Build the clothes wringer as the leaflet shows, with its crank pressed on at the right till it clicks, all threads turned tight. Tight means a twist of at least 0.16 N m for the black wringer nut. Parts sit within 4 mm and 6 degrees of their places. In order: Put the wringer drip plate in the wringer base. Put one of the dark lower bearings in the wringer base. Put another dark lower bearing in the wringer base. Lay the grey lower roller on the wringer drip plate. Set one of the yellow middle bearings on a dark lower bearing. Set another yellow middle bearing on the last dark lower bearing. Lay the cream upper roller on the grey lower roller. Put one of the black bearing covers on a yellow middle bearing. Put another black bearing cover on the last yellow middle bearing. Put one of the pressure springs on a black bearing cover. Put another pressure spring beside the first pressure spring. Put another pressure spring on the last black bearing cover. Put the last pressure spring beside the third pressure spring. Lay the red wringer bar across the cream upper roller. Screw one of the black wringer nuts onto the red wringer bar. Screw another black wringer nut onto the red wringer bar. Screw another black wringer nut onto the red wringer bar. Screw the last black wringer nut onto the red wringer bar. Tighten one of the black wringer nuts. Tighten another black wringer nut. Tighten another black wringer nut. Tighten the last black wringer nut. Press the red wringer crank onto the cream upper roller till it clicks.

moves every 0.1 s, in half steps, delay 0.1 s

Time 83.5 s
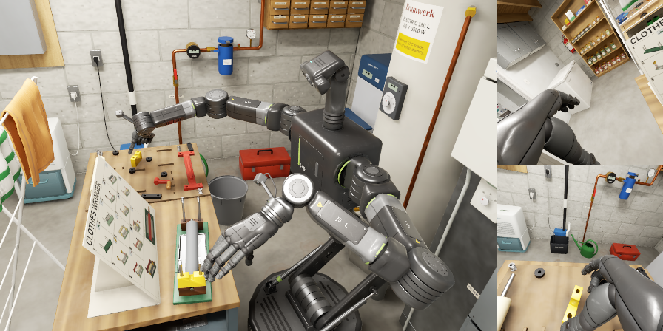C533 R384694593456589505512500599061t515495624i515598625m506544574r490540566l479539560e475642594 L497650387471594481578534552096t515512623i521394624m504394625r487393622l472396602e595642374

hold
R501498497
R502498496
hold
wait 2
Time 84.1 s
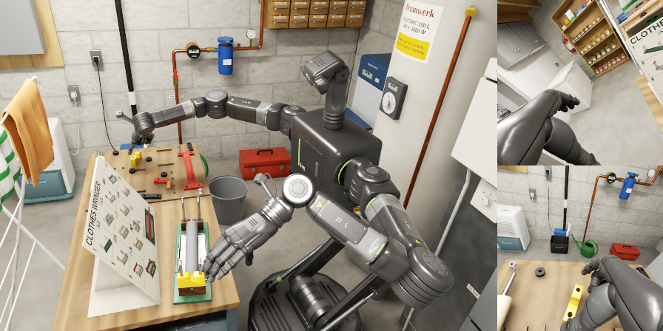C533 R384694592456589505511500599061t515495624i515598625m506544574r490540566l479539560e475643594 L497650387472594481578534553096t515512623i521394624m504394625r487393622l472396602e595642374

R501516502
R501534502499498498500
R500544500
R502540499t500503500i500497500e496512493
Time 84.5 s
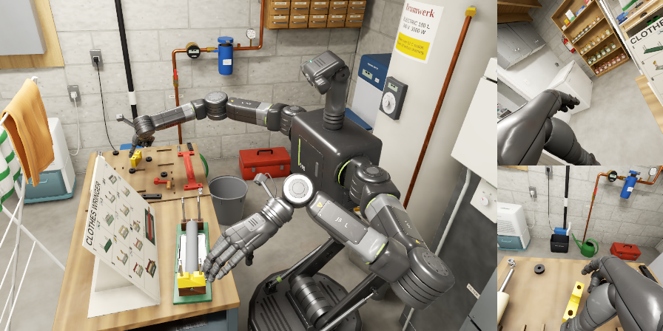C533 R384699592456590505511500599061t515495624i515598625m506544574r490540566l479539560e475644593 L497650387471594481578534552096t515512623i521394624m504394625r487393622l472396602e595642374

R503536501t500505500i500494500
R503526501
R503514501t500505500i500495500
R502506499t500505500i500495500
